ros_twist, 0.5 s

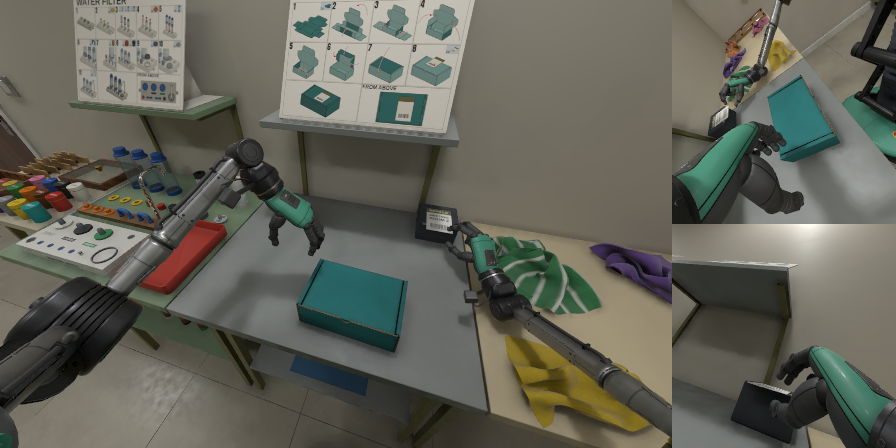R 643 -290 81, 84 40 -37, 44 -11 89, 30, tips 15 24 124, 24 69 125, 6 69 125, -10 40 66, -21 39 60. L 495 133 165, 1 15 -99, 9 99 15, 70, tips 15 -4 124, 21 -90 125, 4 -89 125, -12 -90 122, -28 -91 109. Base. Head 4 38. Camera 101 6 559, 77 6 -64, 7 -100 0

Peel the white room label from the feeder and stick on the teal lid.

right_twist: {linear: {x: 0.055, y: 0.025, z: 0.002}, angular: {x: 0.00, y: 0.00, z: 0.00}}
right_gripper: {position: 0.030}
right_thumb: {thumb_x: 0.000, thumb_y: 0.000, thumb_z: 0.000}
right_index: {index_x: 0.000, index_y: 0.000, index_z: 0.000}
right_middle: {middle_x: 0.000, middle_y: 0.000, middle_z: 0.000}
right_ring: {ring_x: 0.000, ring_y: 0.000, ring_z: 0.000}
right_little: {little_x: 0.000, little_y: 0.000, little_z: 0.000}
left_twist: {linear: {x: 0.000, y: 0.000, z: 0.000}, angular: {x: 0.00, y: 0.00, z: 0.00}}
left_gripper: {position: 0.070}
left_thumb: {thumb_x: 0.000, thumb_y: 0.000, thumb_z: 0.000}
left_index: {index_x: 0.000, index_y: 0.000, index_z: 0.000}
left_middle: {middle_x: 0.000, middle_y: 0.000, middle_z: 0.000}
left_ring: {ring_x: 0.000, ring_y: 0.000, ring_z: 0.000}
left_little: {little_x: 0.000, little_y: 0.000, little_z: 0.000}
cmd_vel: {linear: {x: 0.000, y: 0.000}, angular: {z: 0.000}}
head: {pan: 0.00, tilt: 0.00}
